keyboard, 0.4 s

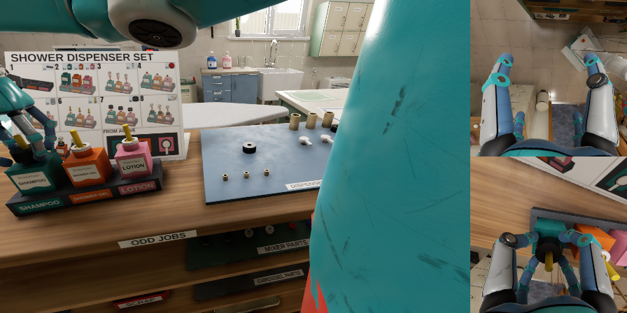R -381 168 296, 0 100 0, 95 0 -32, 46, tips 0 -30 123, 29 0 123, 0 30 123, -30 0 124. L -456 -42 -141, 0 100 0, 53 0 85, 126, tips 0 73 123, 73 0 123, 0 -73 123, -73 0 123. Base. Head -58 31. Camera 281, 0 52 86, 100 0 0

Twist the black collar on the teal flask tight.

R> s1 e2 x12 thumb 0 6 0 index -5 0 0 middle 0 -6 0 ring 7 0 0
